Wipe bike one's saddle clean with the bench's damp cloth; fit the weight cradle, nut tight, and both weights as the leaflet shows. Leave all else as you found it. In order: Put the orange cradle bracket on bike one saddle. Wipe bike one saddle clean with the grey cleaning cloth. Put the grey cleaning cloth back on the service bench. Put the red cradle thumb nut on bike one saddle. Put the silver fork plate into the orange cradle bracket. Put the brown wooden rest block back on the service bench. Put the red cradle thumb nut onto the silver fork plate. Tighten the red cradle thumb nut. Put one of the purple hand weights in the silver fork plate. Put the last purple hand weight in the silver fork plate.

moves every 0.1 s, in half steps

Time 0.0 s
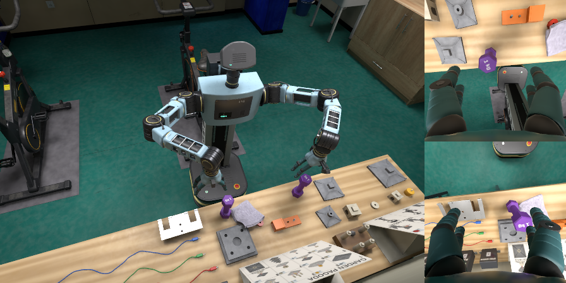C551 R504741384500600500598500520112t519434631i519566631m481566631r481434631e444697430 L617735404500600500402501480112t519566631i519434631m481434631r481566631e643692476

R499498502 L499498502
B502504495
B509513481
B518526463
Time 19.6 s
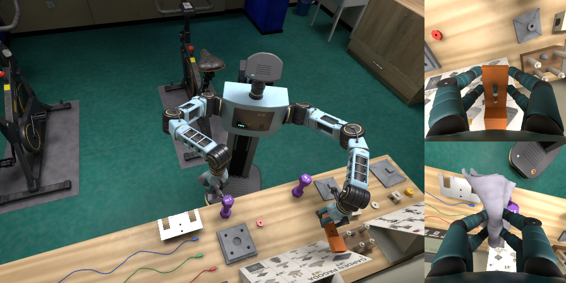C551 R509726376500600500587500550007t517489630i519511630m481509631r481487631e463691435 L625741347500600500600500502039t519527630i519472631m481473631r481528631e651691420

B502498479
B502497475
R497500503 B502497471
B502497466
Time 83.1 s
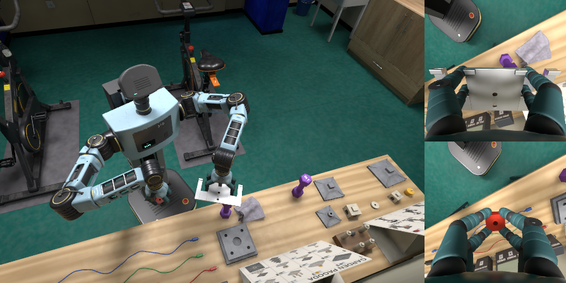C551 R452741368500600500599500483011t519487631i519514631m481514631r481487631e380704347 L515741384500600500599500484090t518553632i519446632m481445632r481555632e533688459

B502501504
B503501507
B504502510
B506503512
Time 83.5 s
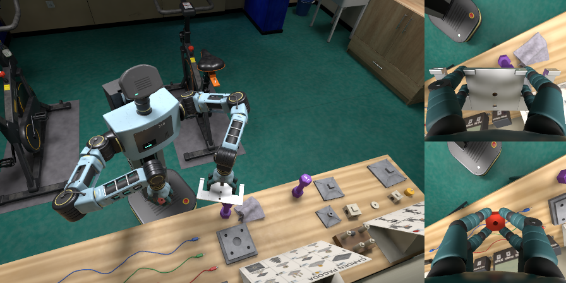C551 R454741368500600500599500485011t519487631i519514631m481514631r481487631e383704346 L518741385500600500599500485090t518553632i519446632m481445632r481555632e534688460

B507504514
B507504515
B507504516
B508504517
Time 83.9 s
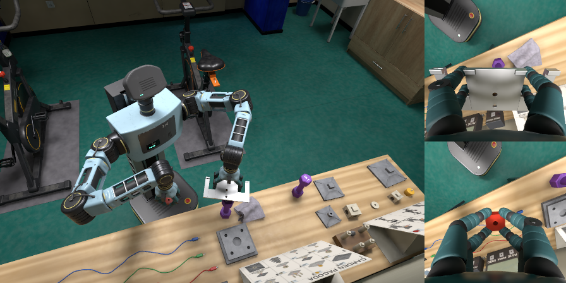C551 R462741369500600500599500489011t519487631i519514631m481514631r481487631e392704343 L524741388500600500599500490090t518553632i519446632m481445632r481555632e537688464

B508504518
B508504518
B508504517
Li500540498r500458498 B508504515
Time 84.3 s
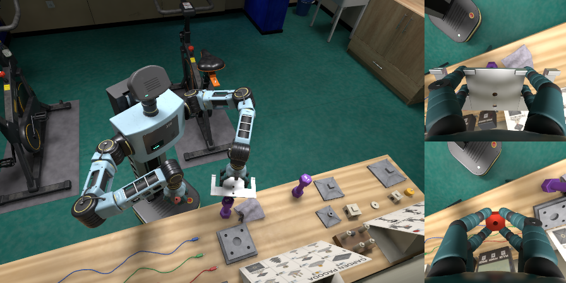C551 R469741369500600500600500494011t519487631i519514631m481514631r481487631e401704341 L531741392500600500600500494090t518553632i519446632m481445632r481555632e541688468

B507504514
B505503512
B504502510
B503502507
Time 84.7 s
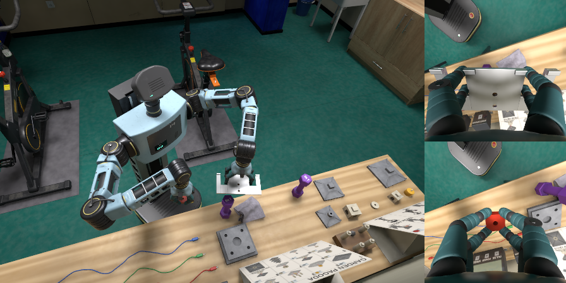C551 R476741370500600500600500498011t519487631i519514631m481514631r481487631e408704339 L537741395500600500600500498090t518553632i519446632m481445632r481555632e543688472

B502501504
hold
B501500501
B501501502
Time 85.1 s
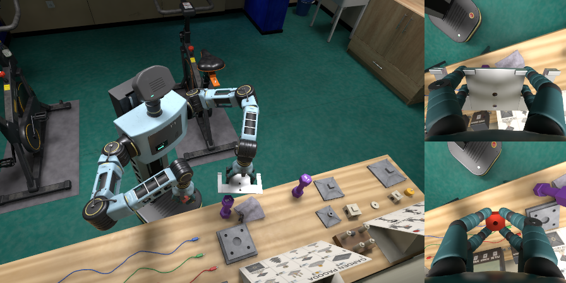C551 R477741370500600500600500499011t519487631i519514631m481514631r481487631e410704339 L537741396500600500600500499090t518553632i519446632m481445632r481555632e544688472

B501501503
B502501504
B503501505
B503502507
